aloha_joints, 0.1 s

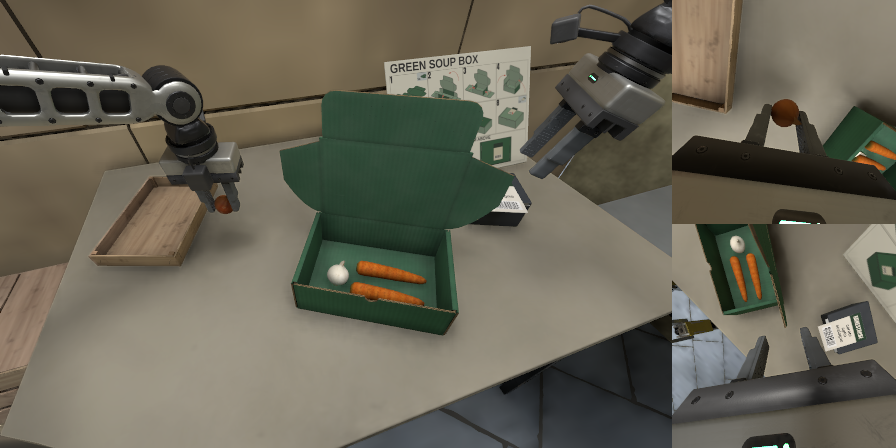R joints 110 42 -104 77 119 -82 -57, 523 -200 251, 1 31 -95, 100 -1 0, 45. L joints 108 55 -120 97 95 -69 52, 477 300 118, 9 -1 -100, 22 -97 2, 35. Torso joints 427. Base. Head 11 46. Camera 119 15 481, 68 13 -72, 19 -98 0
[1.879, 0.962, -2.103, 1.696, 1.663, -1.206, 0.907, 0.32, 1.912, 0.737, -1.823, 1.350, 2.082, -1.428, -0.991, 0.41, 0.427, 0.000, 0.000, 0.000, 0.190, 0.799]

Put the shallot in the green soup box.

[1.907, 0.910, -2.103, 1.819, 1.684, -1.237, 0.955, 0.26, 1.915, 0.736, -1.822, 1.348, 2.084, -1.431, -0.990, 0.41, 0.425, 0.000, 0.000, 0.000, 0.189, 0.796]
